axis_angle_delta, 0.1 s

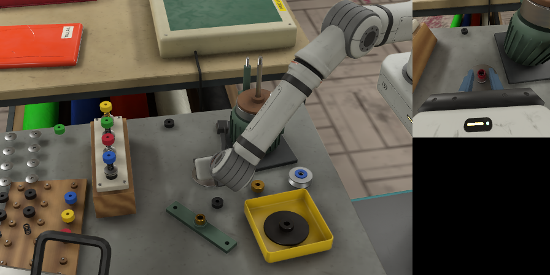R 686 128 45, 3 -79 -61, -100 -4 0, 34. Base. Camera 920 1184 1020, -16 -75 -64, -98 21 0

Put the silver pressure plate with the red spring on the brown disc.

position: 0.0 0.0 1.0; rotation: 0.50 -0.28 0.82 1.2
